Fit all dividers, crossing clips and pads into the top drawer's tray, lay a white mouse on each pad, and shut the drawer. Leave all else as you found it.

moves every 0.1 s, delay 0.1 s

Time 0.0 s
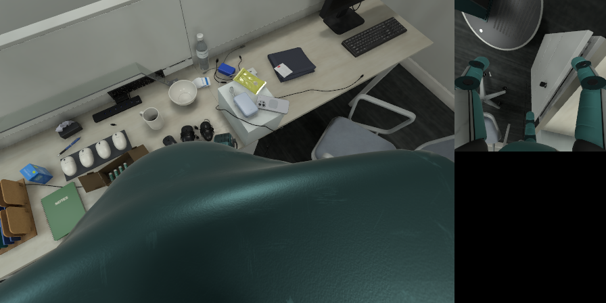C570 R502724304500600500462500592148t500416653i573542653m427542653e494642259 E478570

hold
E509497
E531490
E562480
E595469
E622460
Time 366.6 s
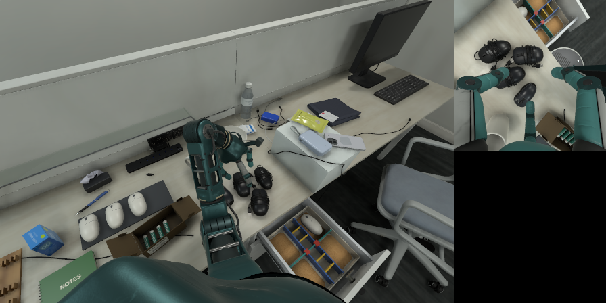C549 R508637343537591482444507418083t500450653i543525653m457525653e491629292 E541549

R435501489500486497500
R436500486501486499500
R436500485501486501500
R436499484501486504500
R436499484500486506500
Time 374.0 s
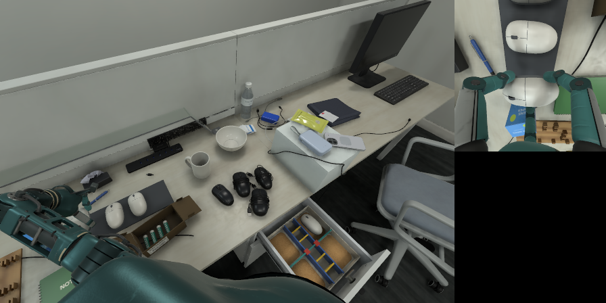C549 R378659313500600501508501400064t500461651i530517652m459524652e440608268 E541549

Ri488495497
Ri487495497
R500499500i487495496m516492497
R500494500i487495496m516492497e500494500
R500486500i487496496m516492497e500486500
R500479500i487496496m516492497e500480500
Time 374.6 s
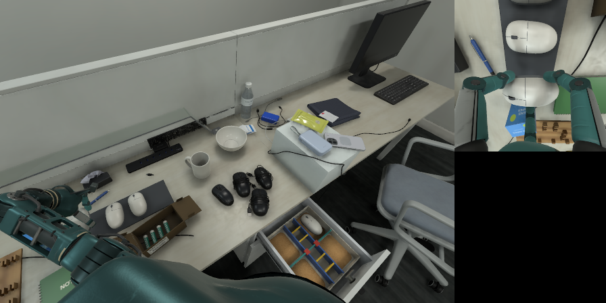C549 R378659313500600501508501400064t500461651i530517652m459524652e440607268 E541549

R500478499t500507499i487496496m516492497e500478500
R500480499i487496496m516492497e500479500
R500486500i487496496m516492497e500485500
Ri487496496m516492497
Ri487496496m516492497
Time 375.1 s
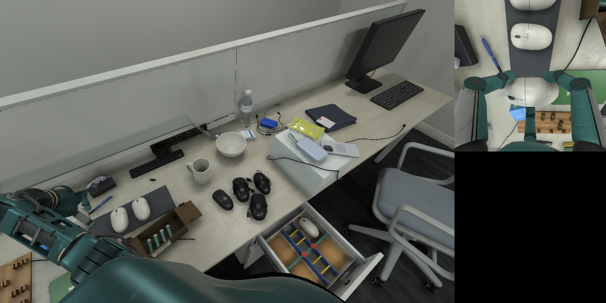C549 R378659313500600501508501400064t500461652i530517652m459524652e440608268 E541549

Ri487496496m517492497
Ri487497496m517492497
Ri486497496m517492497
R501498501499503501500i486497496m517492497
R504495506499509501500i486497496m517492497
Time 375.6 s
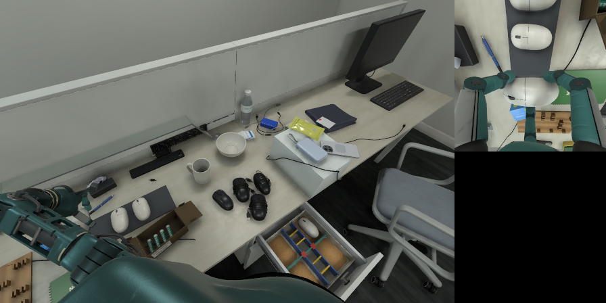C549 R378659313500600501507501400064t500461652i530517652m459524652e440608268 E541549

R508492512499516502500i486497496m516492497
R512488520498525503500i486497496m516492497
R516486525498532504500i486497496m517492497
R517484528499534505500i486497496m517492497
R519485529499534505500i486497496m517492497
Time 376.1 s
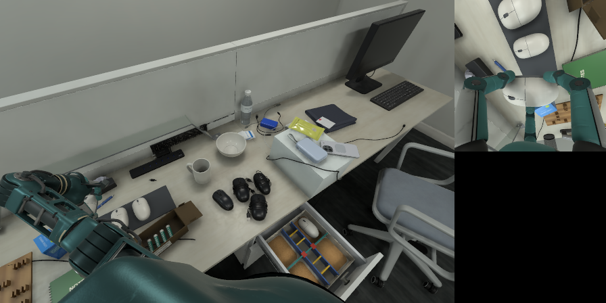C549 R384654322494600499465497406064t500461652i530517652m459524652e439603274 E541549

R521486530499534505500i486497496m517492497
R522488532500533505500i486497496m517492497
R524490533500533506500i486497496m517492497
R527491534499534506500i486498496m517492497
R529493535499534507500i486498496m516492497
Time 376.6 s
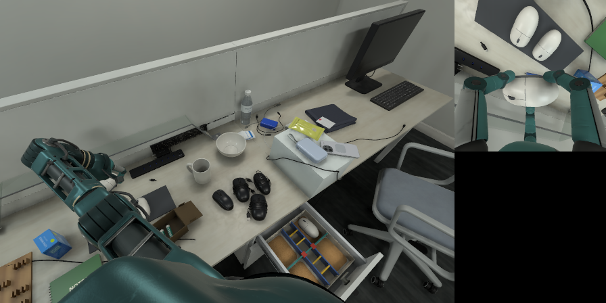C549 R395647339484599506417489445064t500461652i530517652m459524652e442595286 E541549

R531495536499533507500i486498496m517492497
R533497535498533508500i486498496m517492497
R534498534498533509500i486498496m517492497
R536500533498532509500i486498496m517492497
R537500533498533509500i486498496m517492497
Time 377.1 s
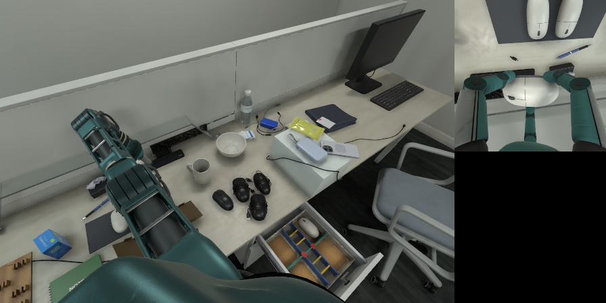C549 R414646360475595517404473510064t500461652i530517652m459524652e454588302 E541549

R537500531498533509500i486498496m517492497
R537501530498533509500t500506499i486498496m517492497
R538502528498532510500i486498496m517492497
R539502527499532510500i486498496m517492497
R540502525499533510500i486498496m517493497
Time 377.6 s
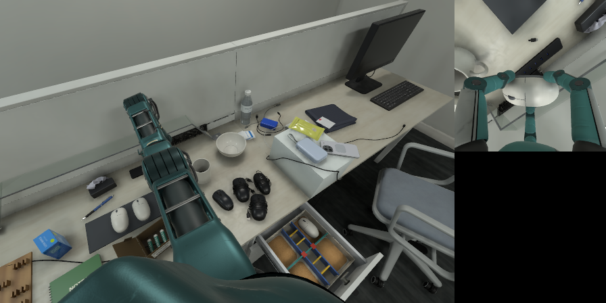C549 R434646377472591530434459563064t500461652i530517652m459524652e469588312 E541549

R539501524499533510500i486498496m517493497
R540501522498533509500i486498496m517492497
R541501521498533509500i486499496m517492497
R541500519499533509500i486499496m517493497
R542500516500533509500i486499496m516493497
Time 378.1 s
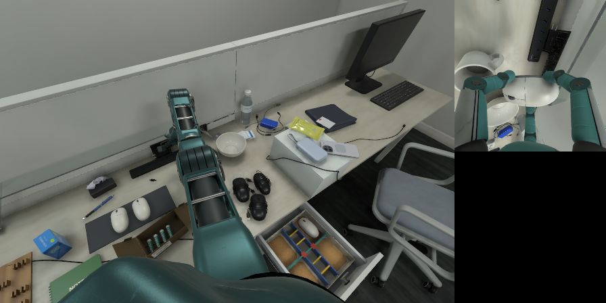C549 R454647388479588542485455588064t500461652i530517652m459524652e481591316 E541549

R543500512499533509500i486499496m517493497
R545500508499533509500i486499496m517493497
R547499505499533509500i486499496m517493497
R548499500499533509500i486499496m517493497
R549498495499533509500i486499496m517493497
